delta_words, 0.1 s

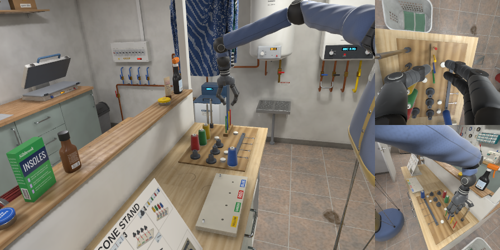R 222 530 1569, 11 99 3, 93 -10 -35, 30, tips 0 -27 176, 15 26 178, -15 26 178. Base. Camera 1600, -3 39 92, 100 7 0

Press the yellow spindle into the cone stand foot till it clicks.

R right 1 down 28 tipaway 0 open 1t500500500i500501500m500501500 B500500500
